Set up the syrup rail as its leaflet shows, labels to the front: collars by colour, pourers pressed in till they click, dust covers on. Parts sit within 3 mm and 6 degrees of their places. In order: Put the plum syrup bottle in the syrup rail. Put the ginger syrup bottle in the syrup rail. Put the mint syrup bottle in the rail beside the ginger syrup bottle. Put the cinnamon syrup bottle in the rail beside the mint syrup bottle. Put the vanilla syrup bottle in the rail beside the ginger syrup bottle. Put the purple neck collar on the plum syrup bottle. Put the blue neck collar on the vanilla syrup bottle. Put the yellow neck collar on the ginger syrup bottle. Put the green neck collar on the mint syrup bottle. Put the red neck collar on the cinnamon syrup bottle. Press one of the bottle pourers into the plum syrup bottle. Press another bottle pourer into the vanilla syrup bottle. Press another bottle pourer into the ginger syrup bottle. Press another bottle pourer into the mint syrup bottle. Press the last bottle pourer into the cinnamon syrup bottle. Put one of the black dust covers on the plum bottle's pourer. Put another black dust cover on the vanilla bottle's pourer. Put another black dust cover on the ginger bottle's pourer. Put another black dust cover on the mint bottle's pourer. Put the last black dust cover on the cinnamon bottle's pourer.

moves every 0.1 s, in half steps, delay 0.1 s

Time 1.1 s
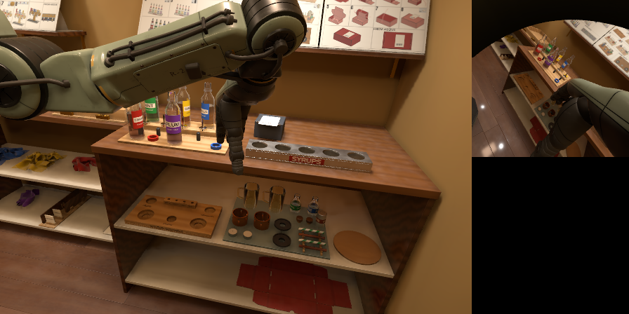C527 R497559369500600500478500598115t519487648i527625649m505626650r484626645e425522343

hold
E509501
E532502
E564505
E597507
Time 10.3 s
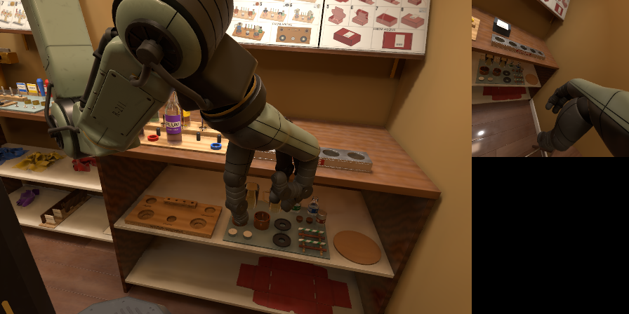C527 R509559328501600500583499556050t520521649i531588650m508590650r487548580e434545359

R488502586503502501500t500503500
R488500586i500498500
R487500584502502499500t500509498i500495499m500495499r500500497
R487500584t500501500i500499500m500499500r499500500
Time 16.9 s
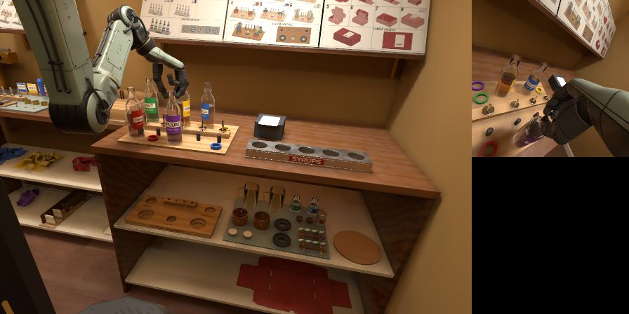C527 R442561487504600502587496549017t520538648i531573650m508574650r487548574e412550394

Rr500501497
Rr500501497
Rr500501497
R502494499
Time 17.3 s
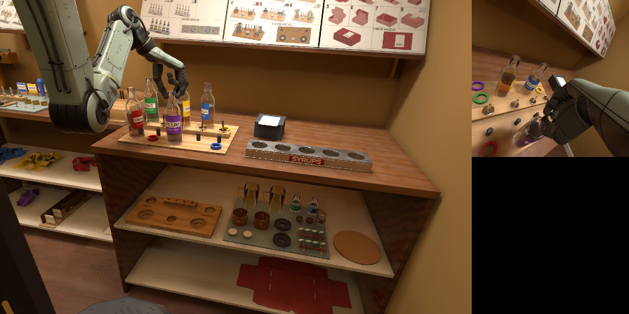C527 R442561487504600502587496549017t520537648i531573650m508574650r487549571e412550394

R502488499r500501497
R506472499t501519494i498491497
R512458497t501521493i498490496m500489495r500501498
R526448494500502500500t502524492i497488496m500487495r500502499
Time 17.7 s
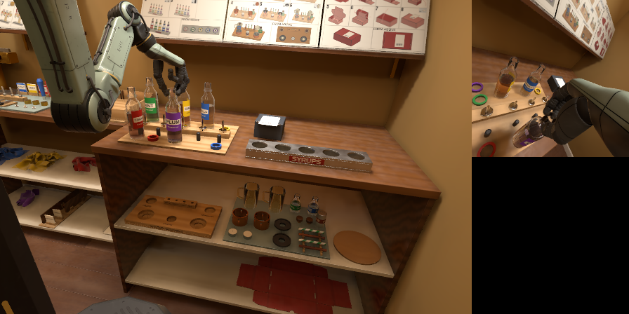C527 R443556486504600502587496549017t520537648i531572650m508575650r487550568e413549396

R544446493t502525491m499487494
R564452490
R580464486
R594478482
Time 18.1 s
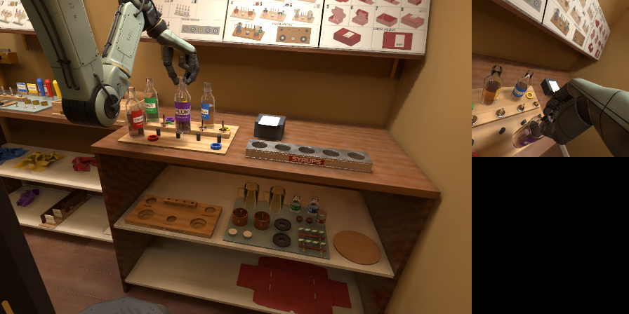C527 R457546484503600502587496549017t520538648i531573650m507574650r487552567e417548403

R600488481501502497500
R600494481
R600496481
R603496482
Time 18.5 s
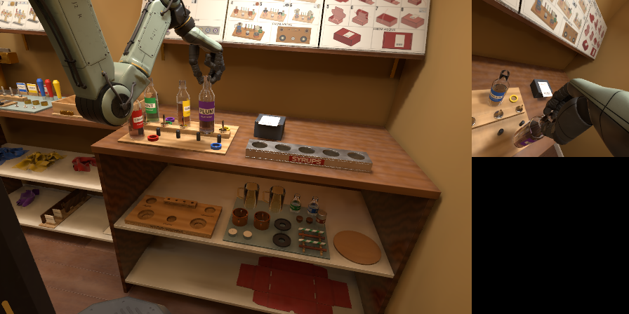C527 R479545480503600502588496548017t520538648i531573650m507574650r487552567e424547405

R603498482
R603498482501502497500
R603498482
R601496483502502499500
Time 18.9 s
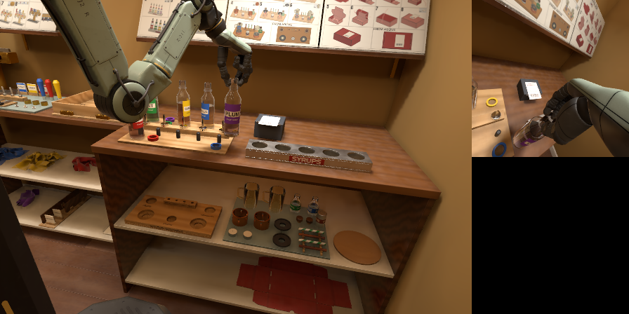C527 R503545476503600502588496548017t520538648i531573650m507574650r487552567e433545407

R601496483
R603496482499502498500
R603498482
R601498483501502497500
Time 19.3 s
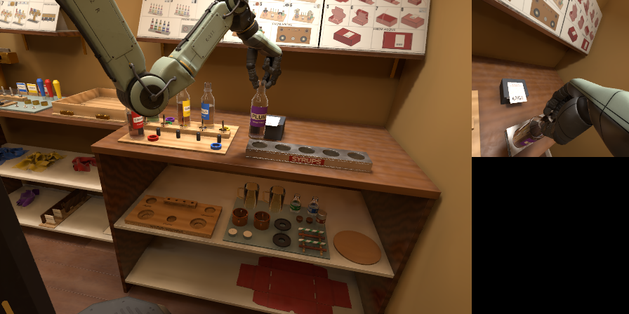C527 R523545472503600501588497547017t520538648i531573650m507574650r487552567e443542409

R601498483
R601496483
R602496484
R600496485501502497500
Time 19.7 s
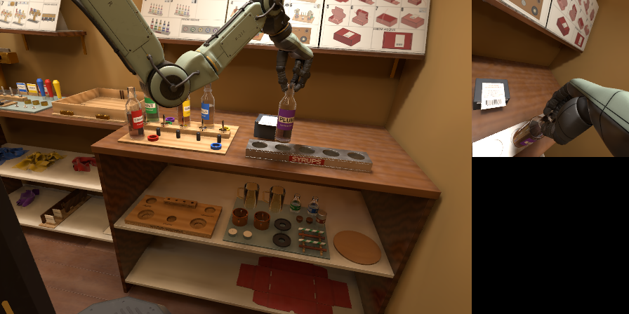C527 R549546468503600501589497546017t520538648i531573650m507574650r487552567e459534411

R602496484
R601496483
R599496484
R600496485
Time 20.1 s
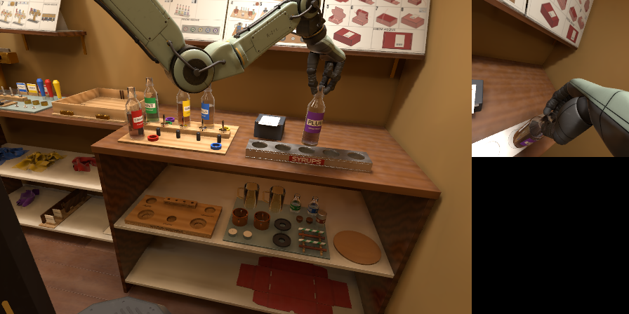C527 R571546464503600501589497546017t520538648i531573650m507574650r487552567e474524411

R600498485501502497500
R593498485
R585498487
R575502489
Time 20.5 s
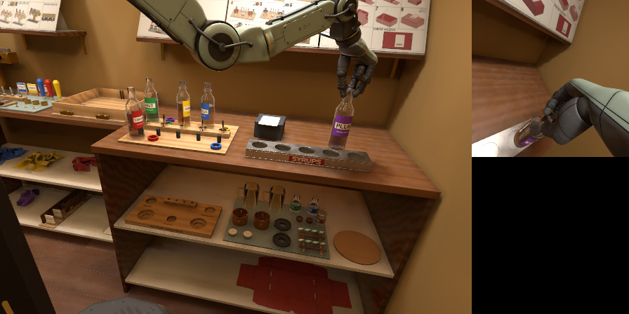C527 R593547460502600501589497545017t520538648i531573650m507574650r487552567e488510411

R563506493502502496500
R550508494
R536510498
R522508501
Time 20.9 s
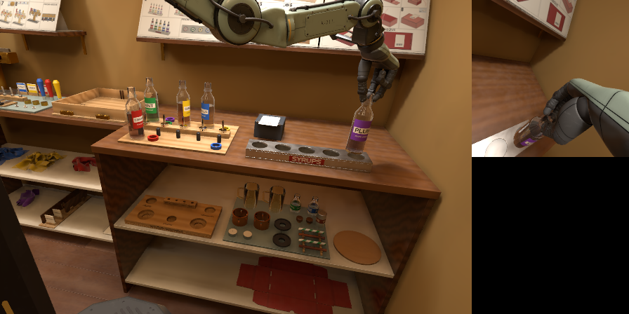C527 R605550457503600502590496544017t520538648i531573650m507574650r487552567e497498411

R509506504
R502502503
hold
hold
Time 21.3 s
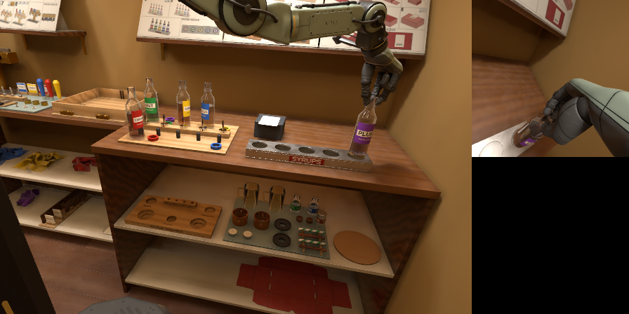C527 R607551458504600502590496544017t520538648i531573650m507574650r487552567e498495411

hold
hold
hold
hold
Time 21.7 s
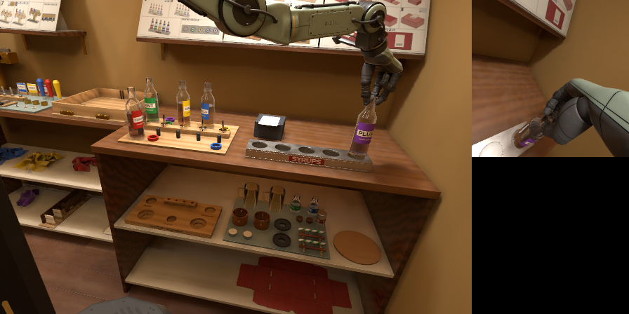C527 R607551458504600502590495544017t520538648i531573650m507574650r487552567e498496411

hold
R497494499
R497492499t501524492i498487496
R498494501
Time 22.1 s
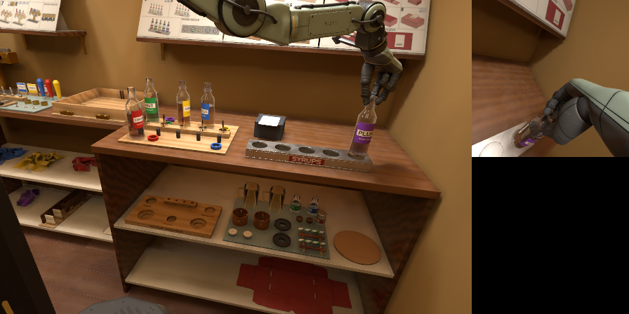C527 R606551458504600502590495544017t519538648i531572650m507574650r487552567e497496411

hold
hold
hold
R497498499
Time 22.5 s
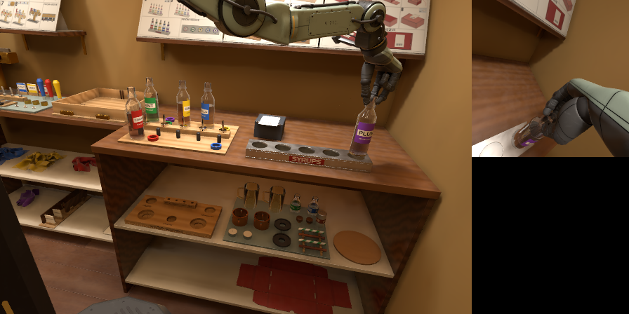C527 R606551458504600502590495544017t518537648i531571650m507574650r487552567e497496411

R498500501
R499502503
R499500503
R499502503
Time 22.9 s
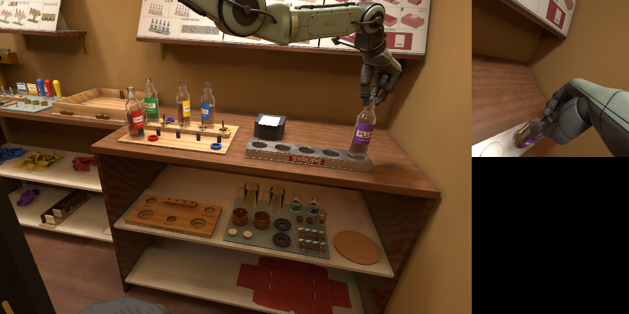C527 R606552458504600502590496544016t518537648i531571650m507574650r487552567e498496412

R497504502500502500500
R498504501
R498506501500504500500t504525491
R498506501500512500500
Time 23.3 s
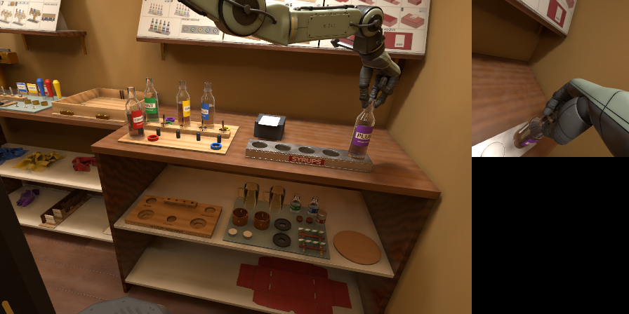C527 R606554459504600502590496543016t518537648i531571650m507574650r487552567e497496412

R497506499500518500500
R500506500499520498500
R500506500499520498500
R497508499
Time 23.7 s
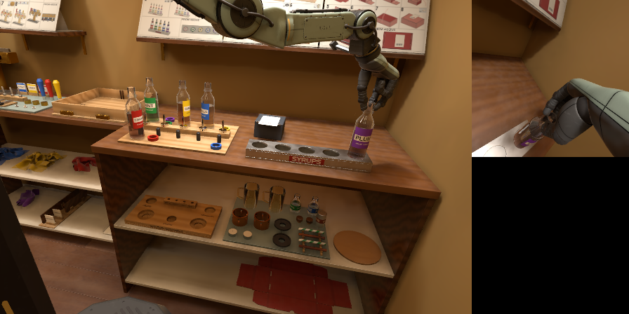C527 R606556459504600501596496529016t519538648i531572650m507574650r487552567e496497414

R497508499
R499508498500500500500
R502506499
R500506500
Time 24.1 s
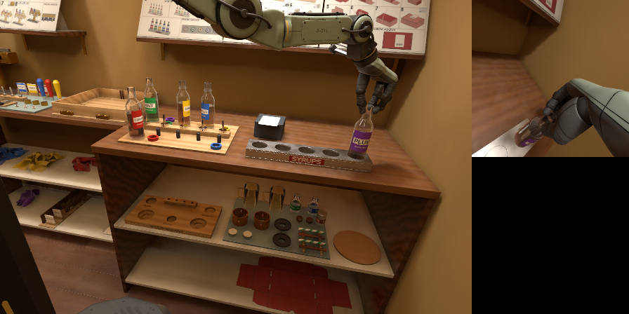C527 R606559459504600501596496528016t519538648i531572650m507574650r487552567e496497414

R500506500
R500504500
R499502498
R499502498
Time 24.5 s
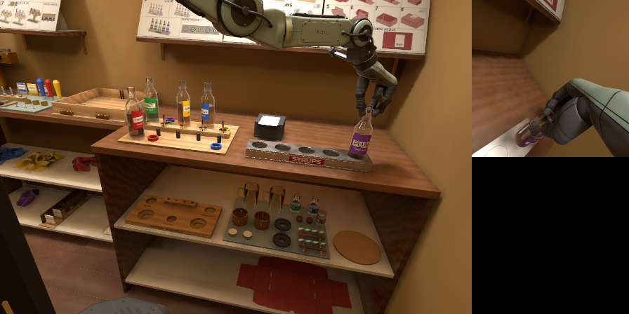C527 R606561459504600501596496528016t519538648i531572650m507574650r487552567e496496414

hold
R498500501
hold
hold
hold
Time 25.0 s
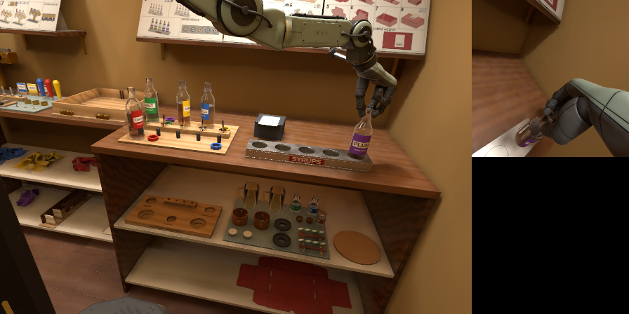C527 R607561459504600501596495528016t519538648i531572650m507574650r487552567e496496414

R500502500t502512497i498493498m500493498
Rt500500501i500499500m500499500
Rt500499500i500501500m500501500
hold
Rt500500499i500501499m500501499
